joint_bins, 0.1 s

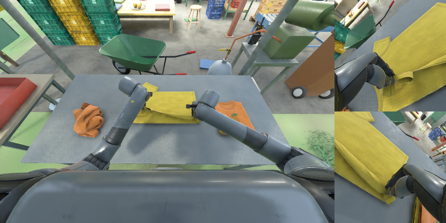R joints 15 48 -45 120 26 -80 57, 466 -169 48, -28 0 -96, 96 -1 -28, 0, tips 15 41 124, 24 52 125, 6 52 126, -13 47 121. L joints 12 14 -24 109 8 -95 30, 516 150 78, -28 1 -96, -96 0 28, 0, tips 15 -38 124, 24 -52 125, 6 -53 125, -13 -48 121. Torso joints 709. Base. Head 0 58. Camera 120 1 649, 53 0 -85, 0 -100 0

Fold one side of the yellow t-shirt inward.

132 125 128 122 135 125 125 0 128 128 128 128 128 128 128 128 128 128 128 128 133 127 129 117 132 128 127 0 128 128 128 128 128 128 128 128 128 128 128 128 128 128 128 128 128 128
